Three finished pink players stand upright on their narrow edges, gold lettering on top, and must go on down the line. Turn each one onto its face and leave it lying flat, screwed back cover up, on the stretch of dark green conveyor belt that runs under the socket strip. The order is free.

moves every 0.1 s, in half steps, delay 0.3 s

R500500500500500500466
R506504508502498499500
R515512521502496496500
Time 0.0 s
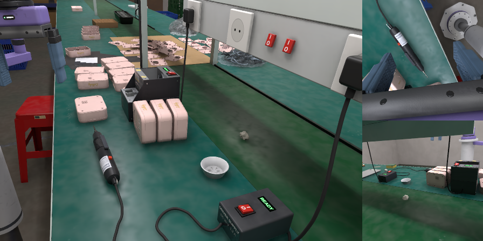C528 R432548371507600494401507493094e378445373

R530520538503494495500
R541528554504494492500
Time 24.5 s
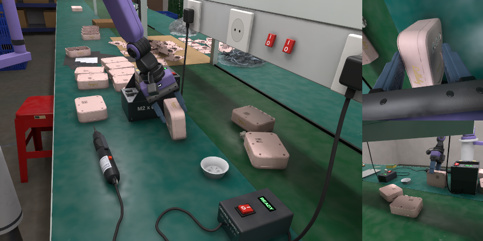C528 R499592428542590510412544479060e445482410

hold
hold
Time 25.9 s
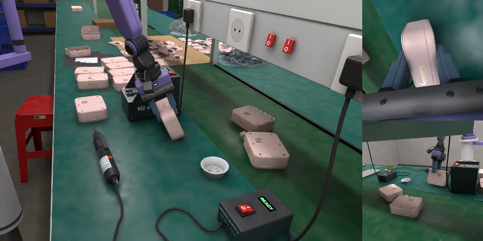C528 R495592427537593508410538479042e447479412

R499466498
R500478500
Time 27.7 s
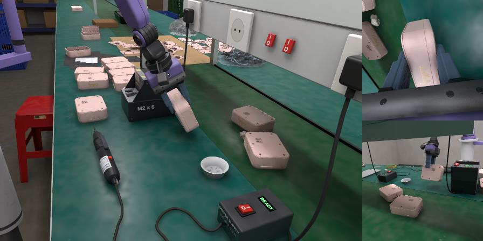C528 R507583423542589516415545474042e447476404

R560486565516476476500
R554486573516476476500
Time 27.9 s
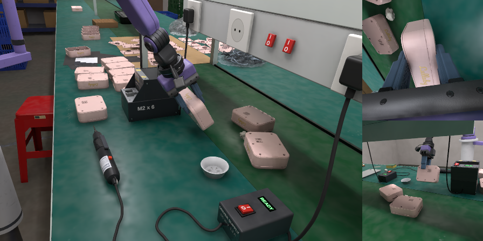C528 R516582425548584525422554469042e447483400

R550488578516476476500
R546492582516476476500
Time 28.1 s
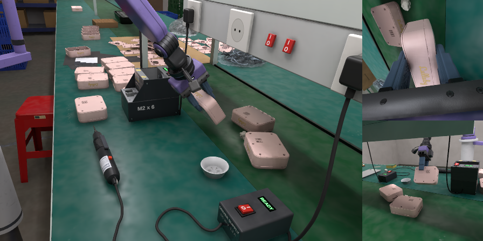C528 R524581431552578534430562465042e447491398

R540502584516474476500
R533514585516476476500
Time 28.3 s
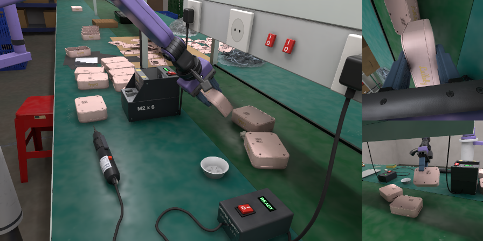C528 R530580439555571544439570463042e448498398

R520538580516478479500
R508560572513480481500
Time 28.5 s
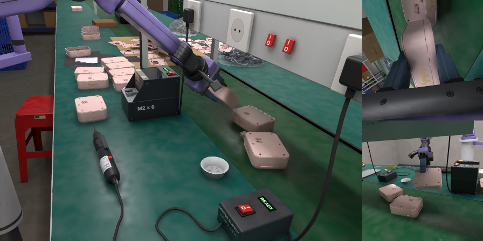C528 R536579447557563553449577462042e449507400

R503566556510488487500
R502560540506494492500
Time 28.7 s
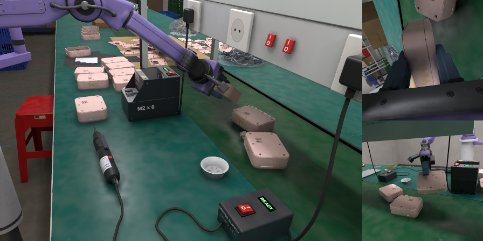C528 R539581456557555562460584462042e451517403

R505546525505496496500
R506530516502498499500
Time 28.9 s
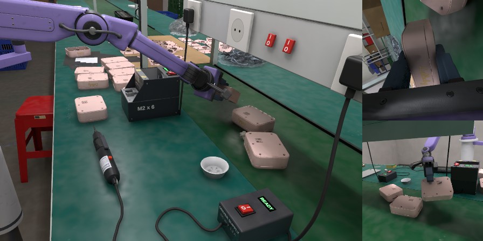C528 R541587464555548569469588463042e452530405

R504514507
hold
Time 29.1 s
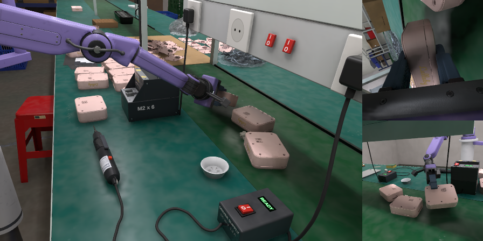C528 R541594469555544571473590465042e453539408

R502500499
hold
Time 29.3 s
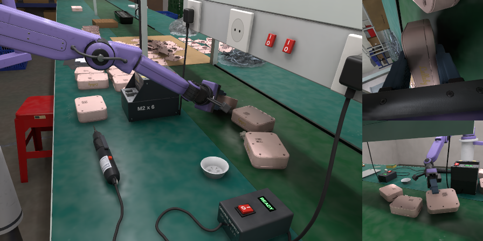C528 R542598471554544572474590465042e453543410

hold
R500500500500500500518
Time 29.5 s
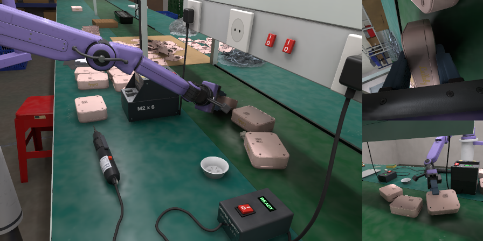C528 R542598471554544572474590465042e454543410

hold
hold
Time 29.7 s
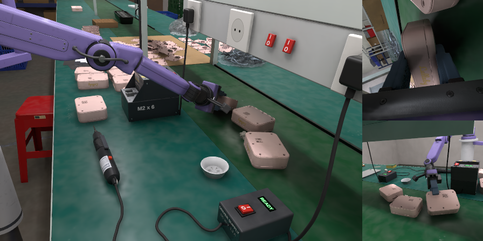C528 R542598471554544572474590465042e454543410

hold
hold
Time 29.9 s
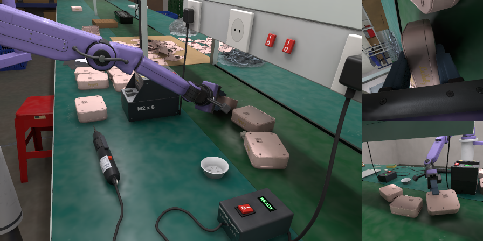C528 R542598471554544572474590465042e454543410

hold
hold
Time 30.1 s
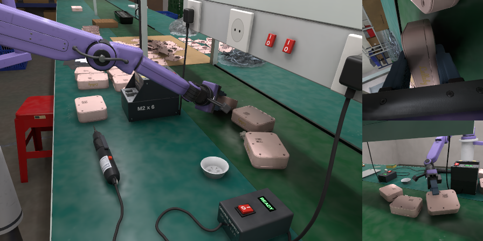C528 R542598471554544572474590465042e454543410

R497506497
R492512491e498500494
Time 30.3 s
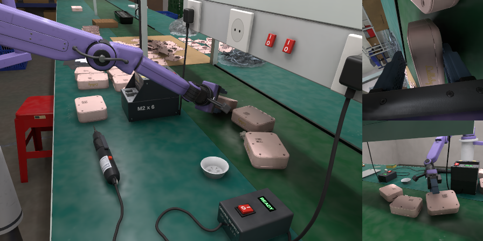C528 R542598471554544572474590465060e454543410

R487512485e497494490
R485510479e491494484
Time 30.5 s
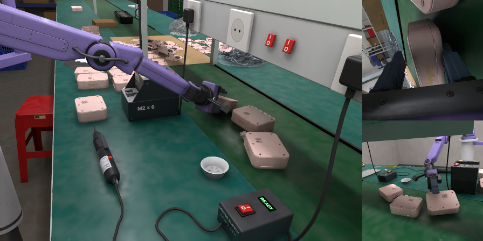C528 R542598471554544572474590465060e454543410

R481504471
R476496463498500501500
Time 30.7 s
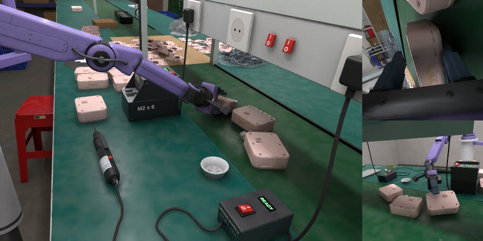C528 R541600470554544572474590465060e454544410

R476478453494500505500
R476460444488500510500
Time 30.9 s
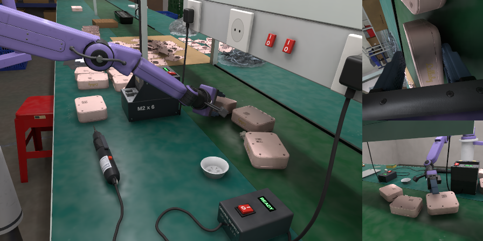C528 R539601468554544572474590465060e453543408

R479452444483500511500
R482454447482500513500
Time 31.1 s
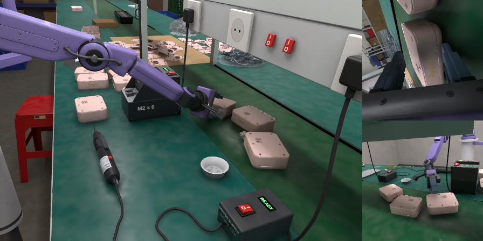C528 R537600464554544571474590465060e450541405

R484464459486498512500
R490476472489500509500
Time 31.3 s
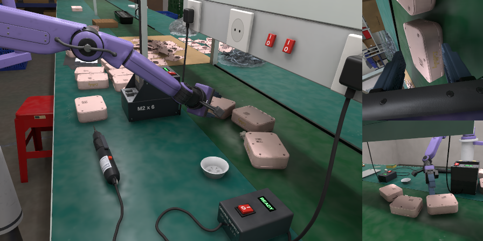C528 R534596458553549569470587461060e449533401

R496488483494500505500
hold
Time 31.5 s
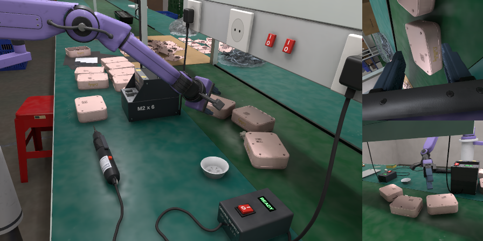C528 R532591452551556566466583455060e449522398

hold
hold
